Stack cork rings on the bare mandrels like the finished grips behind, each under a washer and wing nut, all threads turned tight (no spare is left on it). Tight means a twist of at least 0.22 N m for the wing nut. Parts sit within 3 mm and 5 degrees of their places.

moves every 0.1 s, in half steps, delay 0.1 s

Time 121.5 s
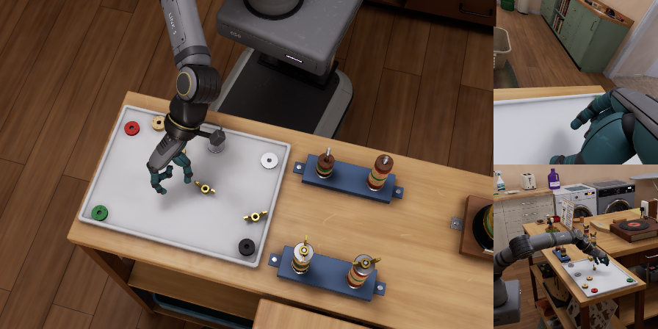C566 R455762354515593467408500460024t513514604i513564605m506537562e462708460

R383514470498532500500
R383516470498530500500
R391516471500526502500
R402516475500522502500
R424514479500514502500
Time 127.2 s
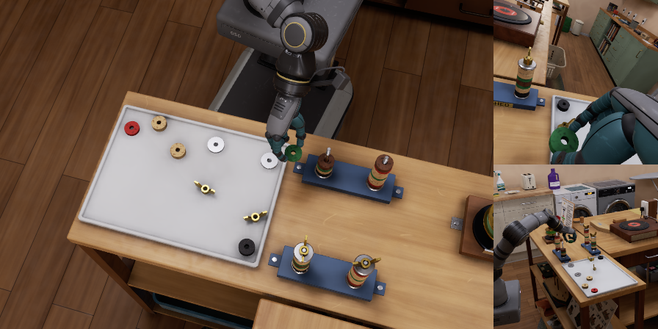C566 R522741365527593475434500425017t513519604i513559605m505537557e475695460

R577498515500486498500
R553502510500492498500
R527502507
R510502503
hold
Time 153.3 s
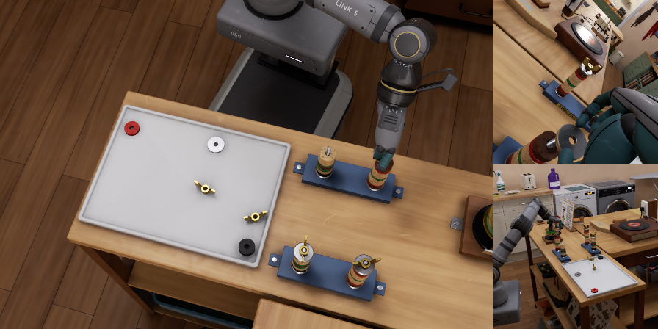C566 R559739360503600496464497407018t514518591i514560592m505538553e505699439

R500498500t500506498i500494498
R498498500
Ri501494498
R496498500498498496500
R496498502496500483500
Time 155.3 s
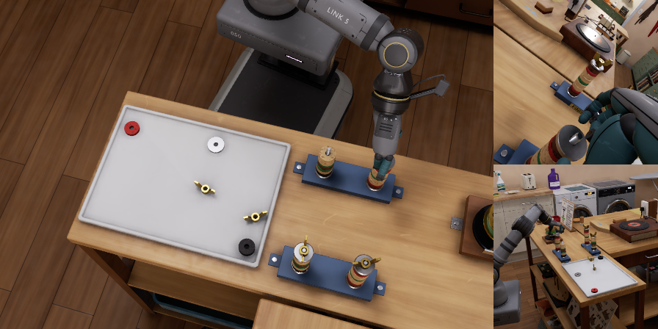C566 R559745360515599493465498406030t513510591i513568592m505537560e499698441

R438492517t500501500e452484531
R419496523e443480544
R402502527e433480555
R390510530500504500500e432482563
R384518531502512502500e443484562
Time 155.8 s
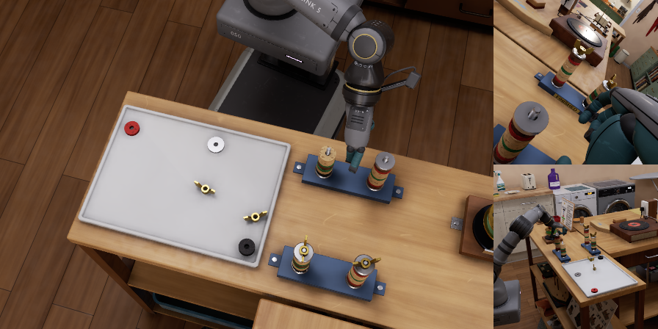C566 R543745364515599492465498407028t513511591i513568592m505537562e486694451

R384524531504522502500e455486559
R386530531504530504500e470486553
R388534531503534506500e478486548
R390538530503536506500e485488541
R390540530505538507500e488492535
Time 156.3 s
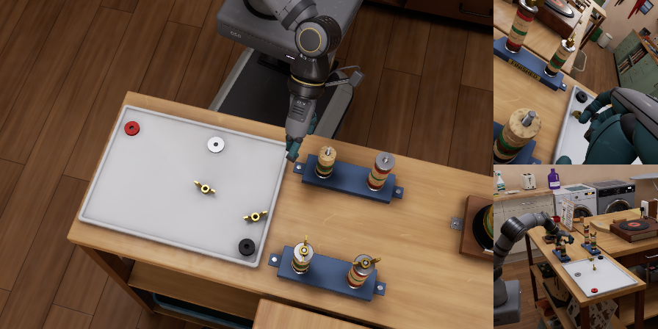C566 R517751371510599491447498415028t513511591i513568592m505537562e478691463

R392542528505538507500e491494529
R392546528503538506500e491496523
R394550528503536506500
R400554529504534504500
R411554524504528504500
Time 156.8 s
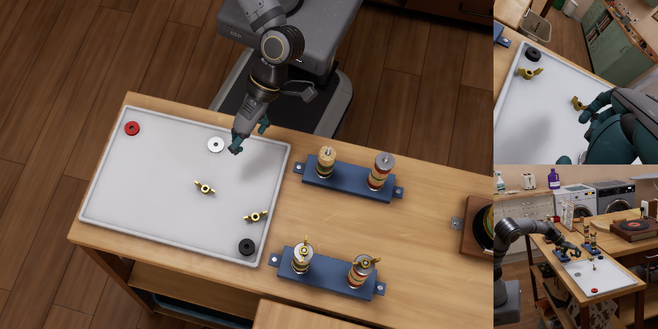C566 R491763379503600492423497436028t513511591i513568592m505537562e476690468

R427550520502522504500
R446540514
R465530510e486510500
R481516506500502500500
hold
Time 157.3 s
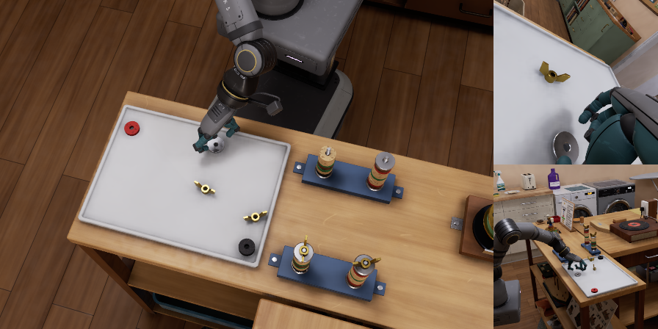C566 R479771382501600493418497443028t513511591i513568592m505537562e474692469

hold
hold
hold
R502514500502500500500
R502526500t500503500i500497500
R502526500t501509500i501492500
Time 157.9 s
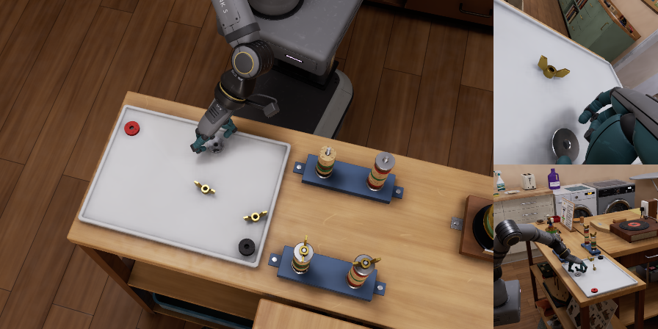C566 R479774382501600493417497444028t513512591i513568592m505537562e473692467

R500518500t501507500i500497500
Rt501505499i501496499m500500499
Rt501508498i501493497m500500497
Rt501511497i502489496
R498506500m500500497
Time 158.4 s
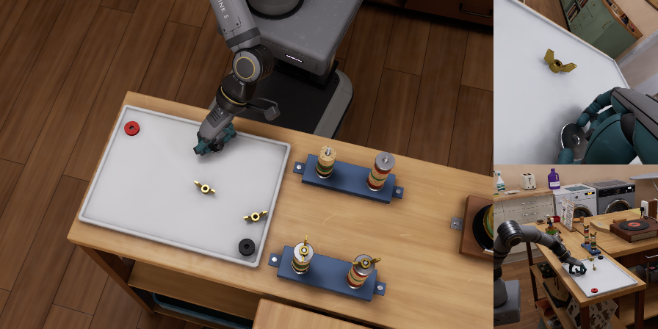C566 R479775382501600494417497444019t515518590i514561591m505537560e473693466

Rt500511497i502490497m500500497
Ri502489497
Rm500500497
R498504500
R502496500
R508486497m500500498
R525466493
R544446487
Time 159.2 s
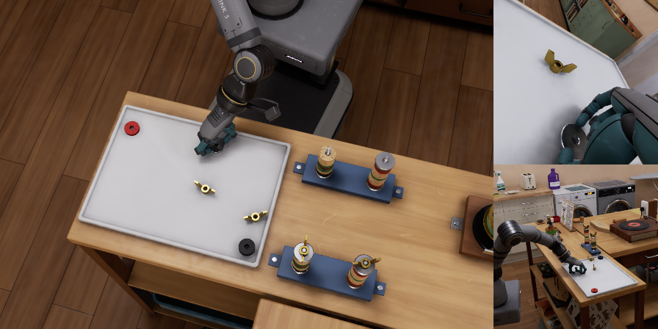C566 R481773381501600494417497444018t514518591i515561592m505537555e474692467

R567432481500498500500t501511496m500501498e523488491
R583426477500494500500e526490483
R594426474500484500500e524494483
R598428473500472500500e522494482
R602432471500464500500e520498480
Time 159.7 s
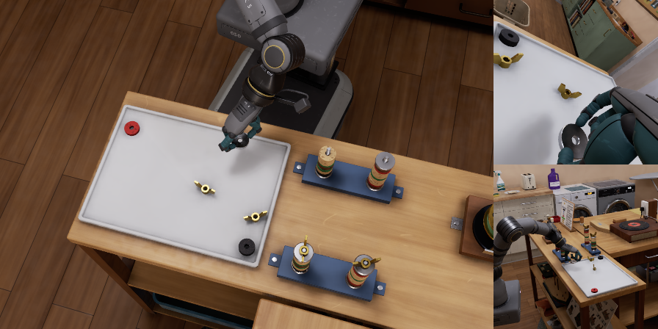C566 R497759377501600494421497439018t514518591i515561592m505538553e480690463

R604436472500462500500e519502474
R606444470500460500500
R606450470500462498500
R600462471500468498500
R590474474500476498500
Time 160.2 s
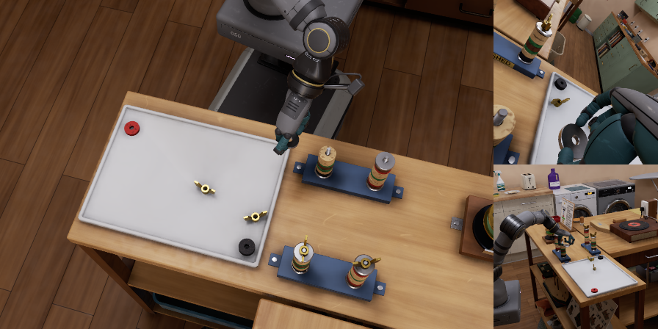C566 R524745370503600495444497417018t514518591i515561592m505538553e485691456

R571488480500486500500e527512461
R550498488e520512468
R527504493500498500500
hold
R500500500
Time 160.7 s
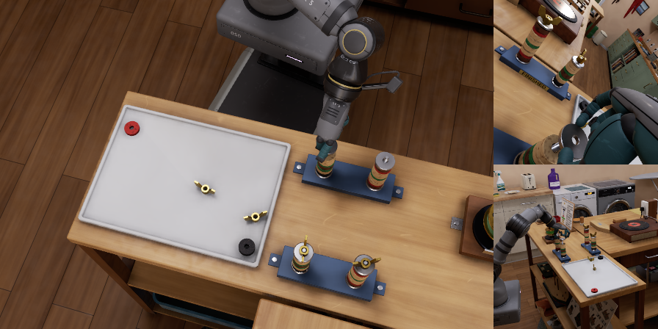C566 R535744366503600495449497414018t514518591i515561592m505538553e490693450

hold
hold
R498504502498500496500
R500508502497500494500
R500516502
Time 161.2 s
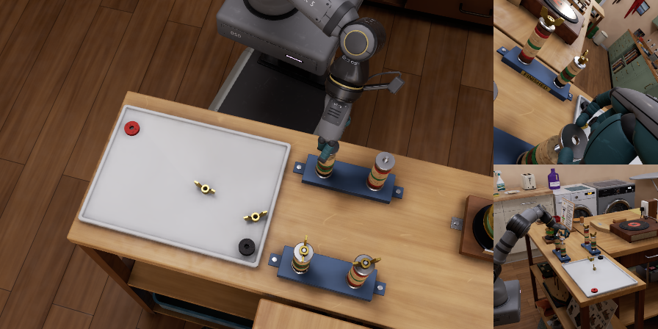C566 R535745367504600495449498414018t514518591i515561592m505538553e489693450

R500522502t500508498i500492497
R498528500t500503499i500497499
R498528500t500499500i500501500
Rt500498500i501502500
R498508502t499497500i500503500
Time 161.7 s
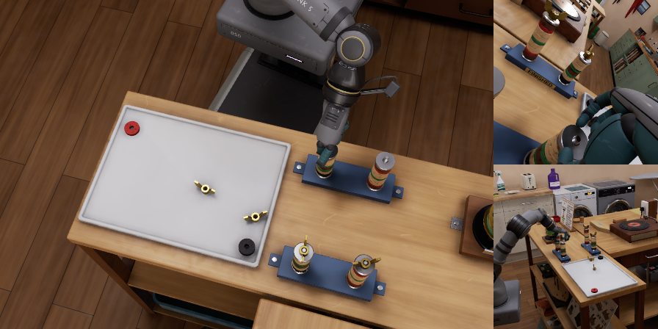C566 R535750367506600494449498414019t515518591i514562592m505538553e489693450

Rt499495500i499505500m500499502
Rt498494500i499505500m500500505
Rt498495500m500500505
Rm500500505
Rt499498501i499502502
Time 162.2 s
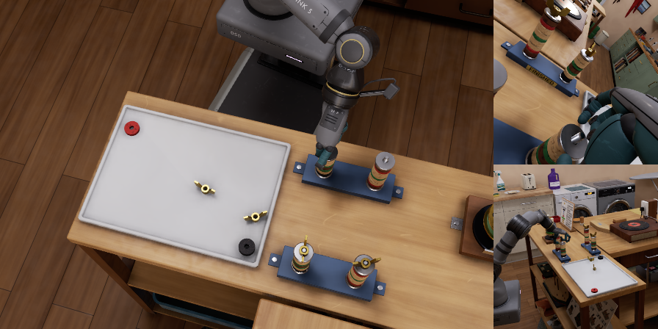C566 R535751367506600494449498414028t512512591i514567592m505537557e489693450

Rt501495508i499507509
Rt503488512i499515512m500500502
Rt500482511i500515510m500500503
Rt500483505i501512504
Rt500490501
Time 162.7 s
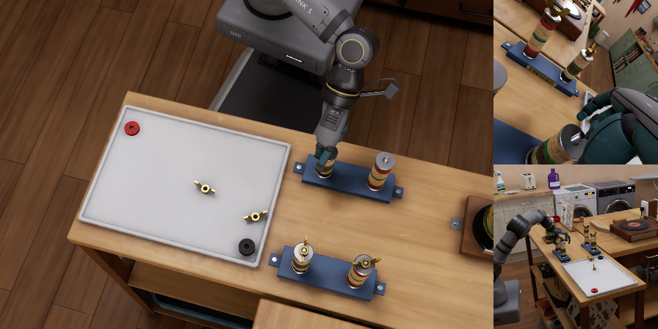C566 R535751367506600494449498414051t514497604i512584604m505537561e489693450

Rt500495499i501504499
Ri500502500
hold
R492496503t499509501i499489501
R475492509t500515501i500483501
R456490513500506500500t500508502i500493502
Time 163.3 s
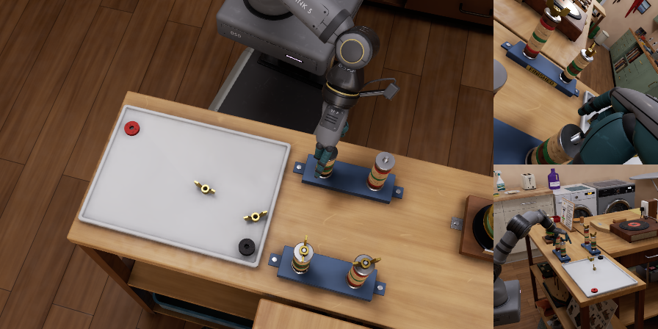C566 R534750367506600494449498414054t513494604i513583605m505537562e488693451

R437492509500516498500t501518501i501485501m500500498e477492528
R428496498498526498500t500503500i500497500m500499500e482498518
R423504483498534498500t500500499i500500499m500500501
R429512470498540498500t499498499i499503499
R436518458498542496500t500510499i500489499m500500499
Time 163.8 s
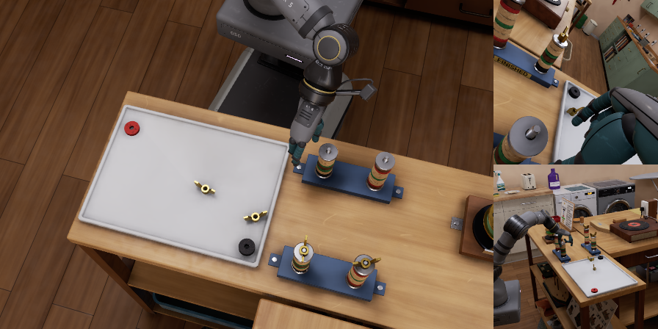C566 R519750366506599492433498426039t513504605i513574606m505537562e485693454

R443522453498544496500t499500500i500499500m499500500
R448524448498544498500t500506500i500495500m500500499
R454528446496544498500t500496500i500506500m500500501e515542443
R458530443496544498500
R458534443496540498500
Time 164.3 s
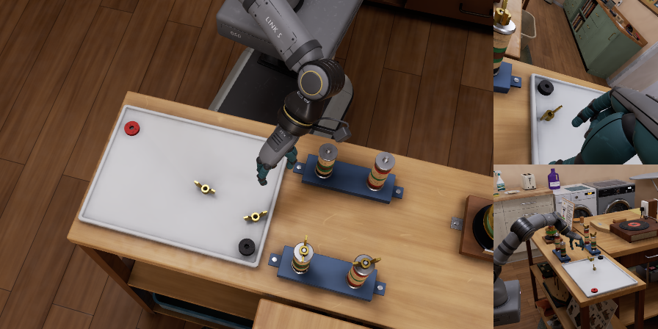C566 R508755355506599489414499450032t513509605i513570606m505537562e488700442

R460536443498534498500
R466536448498526498500
R473532459498516500500
R481524474
R487512488498502500500
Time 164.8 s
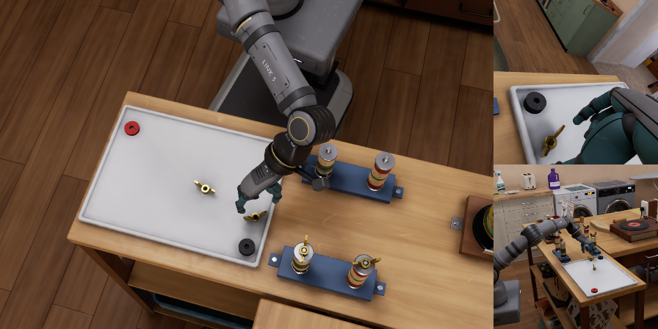C566 R500764343504599487405500470036t513506605i513572605m505537563e493711433

hold
hold
hold
R502516502500502500500t500502500i500498500
R502530502500504500500
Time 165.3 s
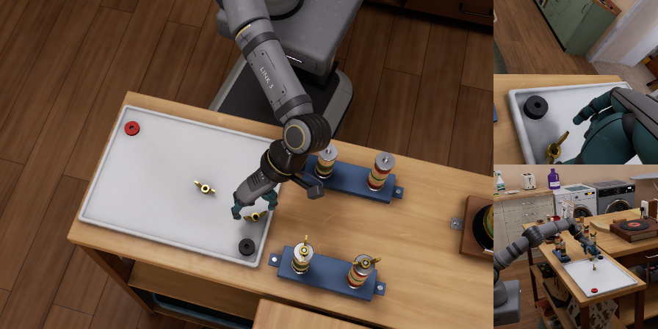C566 R499765343504599486404500471035t513506605i513572605m505537563e492711432

R502532502t500507500i500494500m500500498
R500520502t500504500i500496500m500500499
R498508502t500504500i500495500m500499500
Rt500500499i500499500m500500501
R498500500t500504500i500495500m500500499
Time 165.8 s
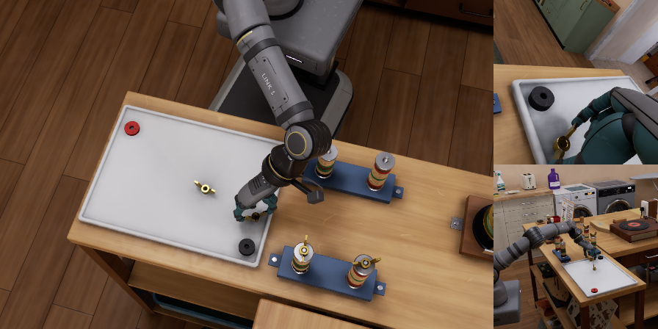C566 R500769343504599486404500472028t513511604i513567605m505536562e493712432

Rt500508499i500492499m500500497
hold
R500498502t500509499i501491499m500500497
R504490502t500509499m500500497
R509480505e500496502
R525462509500494500500m500500497e503488506
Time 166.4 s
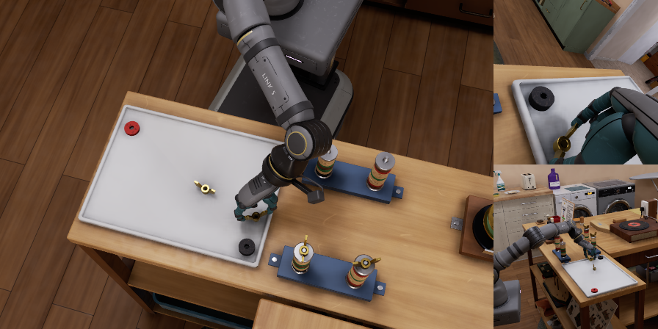C566 R501768343504599486404500472027t513512604i513566605m505536557e493712432

R541448513500488500500e505478513
R556440517500476500500
R564438521500466500500m500500498
R570442522500460500500
R572444522500458500500
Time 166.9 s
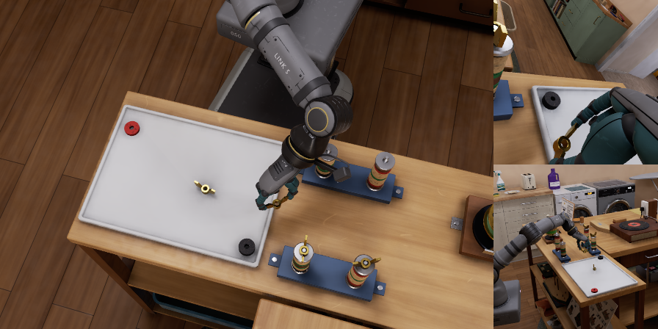C566 R513756347507599487411500454027t513512604i513566605m505536554e494705436

R574446523500458500500t501509499m500501499
R576448525500458500500
R576450525500458500500e500480518
R576452523500458498500
R576456523500458498500
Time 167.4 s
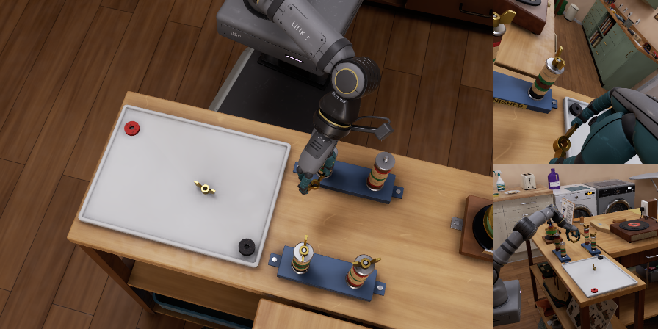C566 R531744352510599489431499428027t513512604i513566605m505537553e494699441

R578456523500458498500
R580458525500458500500
R580462525500458500500
R580466523500464500500
R576472523500472498500e519504492
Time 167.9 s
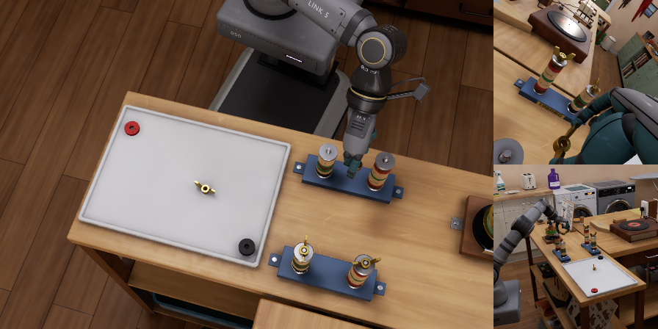C566 R549736357513599493458499409027t513512604i513566605m505537553e497697442

R562480519500482498500
R545490515
R525496509
hold
hold
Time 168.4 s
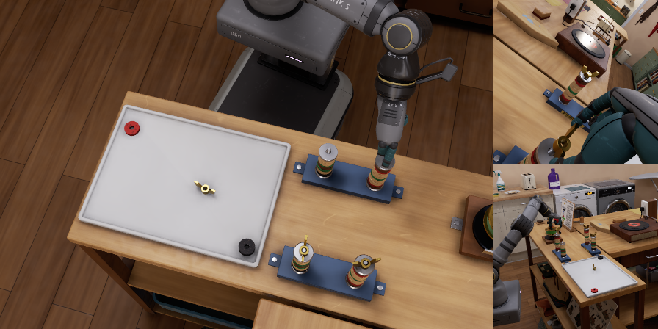C566 R559733360514599495465500406027t513512604i513566605m505537553e501698441

hold
R496504500
R494512499
R494516499
R496518500t500506499i500494499
R498516500t500502500i500498500
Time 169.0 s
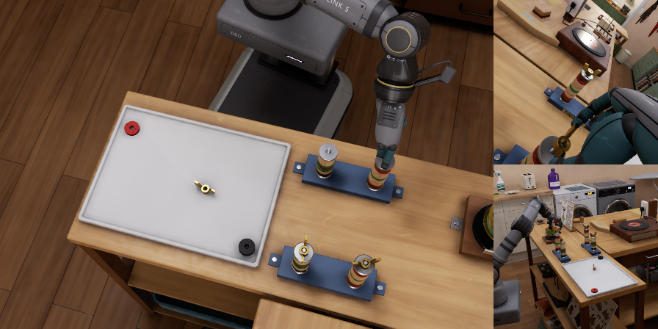C566 R559736360514599495465500406027t513512604i513566605m505537553e500698440

R498512500t500499500i500501500
R498508500t500499500i500501500
Rt500498500i500502500
Rt500498500i500503500
Rt500495500i500505500m500500501
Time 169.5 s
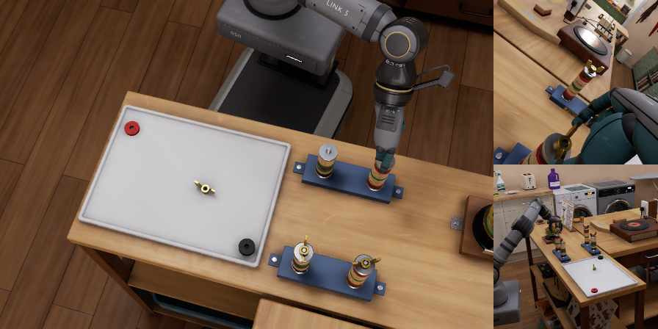C566 R559738360514599495465500406031t513509604i512569605m505537553e500698440

Rt500496500m500499505
Rm500500505
R494496501t500505500i500496500m500500508
R479494506t500507500m500500505
R460492512t501518498i501483498m500500502
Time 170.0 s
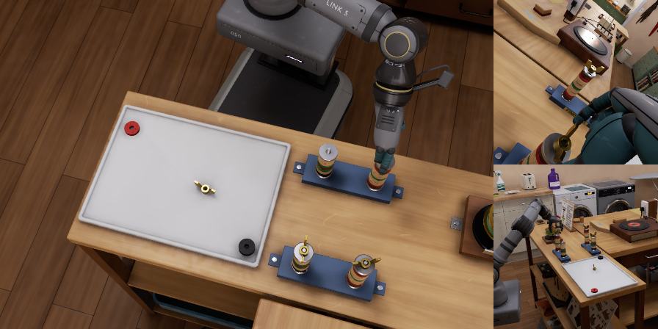C566 R557738360514599494465500406029t513511604i513568605m505537562e499698441

R436494513t500502500i500497500m500500501e453488527
R418500513t501509499i501490499m500500499e442490534
R398510511500502500500t501518496i502482496m500500498e433492539
R386518507500504500500t500502500i500496500m500500501e432494545
R381526502t499498501i499502501e433500543
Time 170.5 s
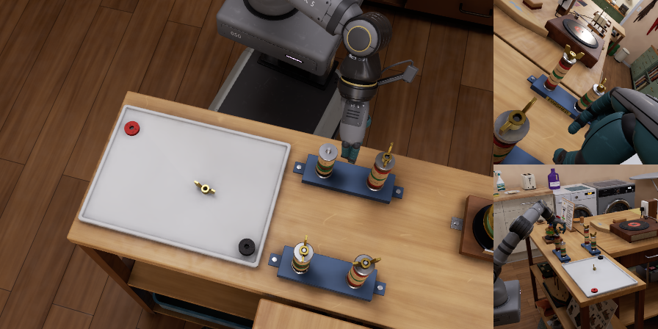C566 R539739363514599494464499407003t514527602i514550603m505537560e486695449

R379532498502504500500t500506499i500494499m500500501e437506539
R382538495502504500500t499498501i499503501m500500501e442512534
R382540493500506500500t500498501e446516530
R384544491e450520529
R386546491500504500500e453524525
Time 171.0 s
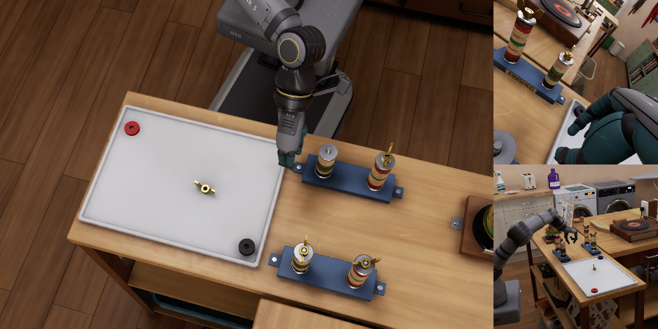C566 R513747362514599494461500408012t513522604i513556605m505537562e473698457

R387548489500504500500e458528519
R388548489500504500500e460530516
R389550487500504502500e462532512
R393552488500504502500
R403550487500504500500
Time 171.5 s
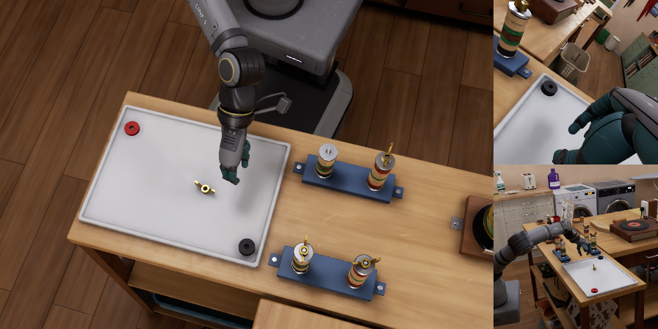C566 R488759359513599494458500409013t513521605i513557605m505537563e464705461

R417544490500504500500
R436534493
R456524497
R476512497
R490506499
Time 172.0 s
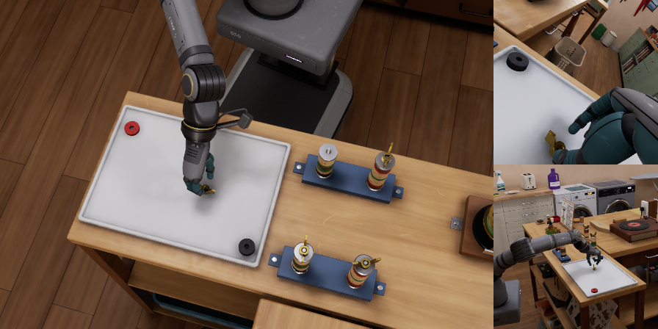C566 R474766358513599493457500410013t513521605i513557605m505537563e460709461

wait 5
R500498500
hold
hold
R500502500t500501500i500499500
R502518500500502500500t500503500i500498500
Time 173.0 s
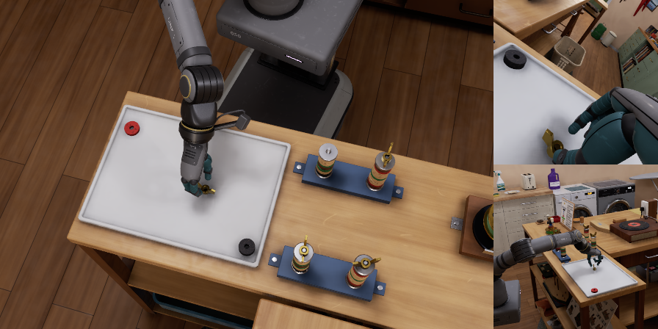C566 R474766357513599493457500410013t513521605i513557605m505537563e460709461

R502532502500504498500t501507499i501494499m500500498e494510495
R502532502t500505500i500495500m499500500e494512495
R498522500t500503499i500497499m500500499
R500510500t499500500i499501500m500500501
Rt500502499i500498499
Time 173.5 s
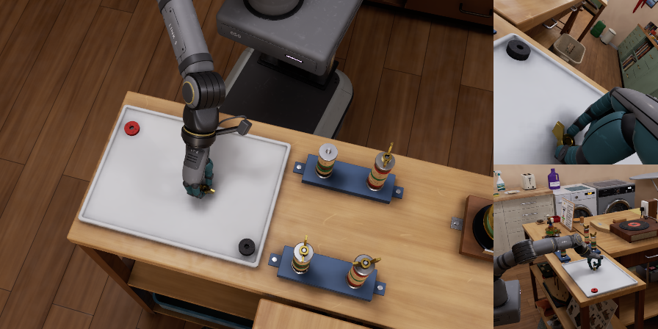C566 R475772357514599493455500411006t513526604i513553605m505537562e459711460

Rt500503499i500497499m500500498
R498500500
Rm500500497
Rt500502500i500498500m500500497
hold
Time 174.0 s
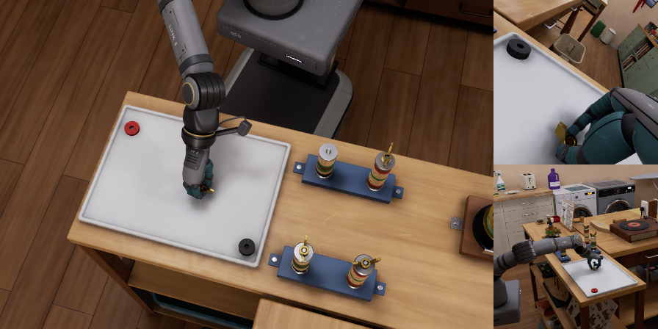C566 R474772357514599493455500411005t513527604i513552605m505537558e459711460

hold
hold
R500498502t500503499i500497499
R504490502m500500499
R512480503
R530464505500498500500t500504499
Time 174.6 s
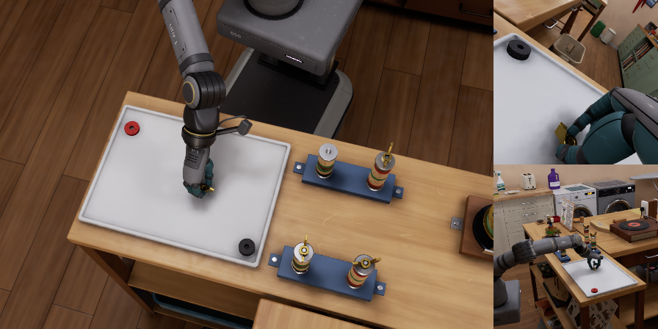C566 R475770358514599493455500411005t513527604i513552605m505537557e460710461

R549448508500496500500
R573436510500490500500i500497499e518472504
R591430514500484500500m500500499e520474502
R603432518500480500500i501496499e520476498
R609436518500478500500
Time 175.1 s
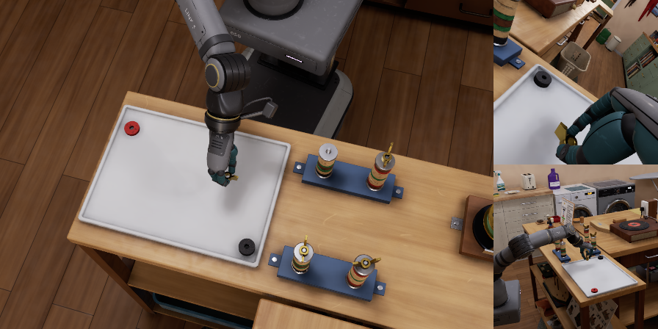C566 R492757360514599494463500407004t513527604i513552605m505537556e464704461

R611440519500478500500
R613444519500478500500t501504499m500500499
R615448519500480500500i500496499e531482479
R615454519500480500500t501505499
R607462516500484498500
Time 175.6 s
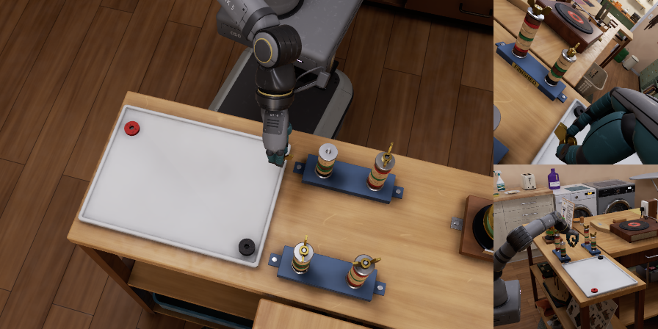C566 R520744365514599497480499402004t513528604i513551605m505537555e471699458

R595470515500486498500
R573482512i501495499m500501499
R551490510
R528496505i501494499
Rt501506498
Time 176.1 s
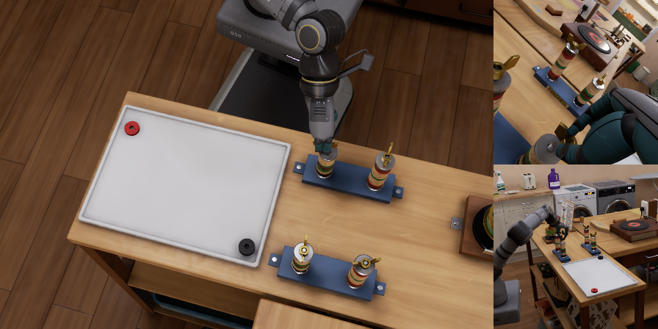C566 R534741367515599497484500401004t513528604i513551605m505538554e477696455

hold
hold
Rt500505499
Rt500504499
Ri500495498
